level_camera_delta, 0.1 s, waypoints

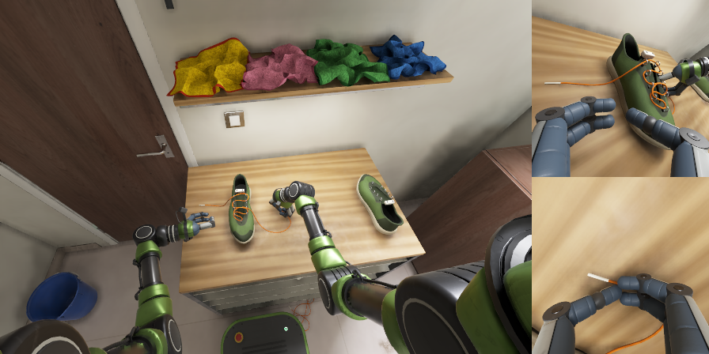R 71 907 479, 0 100 0, 84 0 -54, 0, tips 0 -7 129, 12 5 130, -12 6 131. L -221 814 406, 55 50 67, 83 -41 -38, 13, tips 0 15 129, 12 -14 130, -12 -14 130. Base. Camera 1787, 0 80 60, 100 0 0

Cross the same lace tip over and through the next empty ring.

R500501498500500500500t500510493i500492495m500492495 L500499500500500500501t500500500i500501500m500500500 B500500500
